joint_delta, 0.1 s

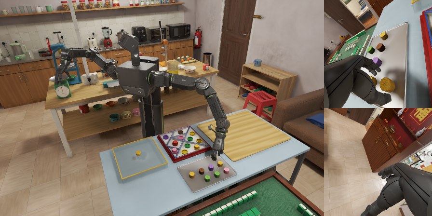R joints 52 117 -29 118 109 -69 13, 359 -439 400, 0 0 -100, 100 0 0, 81, tips 13 -10 103, 18 89 104, 3 90 105, -11 90 102, -24 88 86. L joints 94 101 -131 63 150 -35 -70, 303 694 45, 0 -1 -100, -100 -3 0, 52, tips 13 -7 104, 20 -71 105, 6 -72 105, -8 -34 55, -18 -33 50. Torso joints 732. Base. Camera 1255 842 934, -76 -40 -50, -45 89 -4

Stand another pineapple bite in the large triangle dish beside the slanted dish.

L521487454484546506466490t500495500i500505500m500505500r500500500l500500500 B500500500
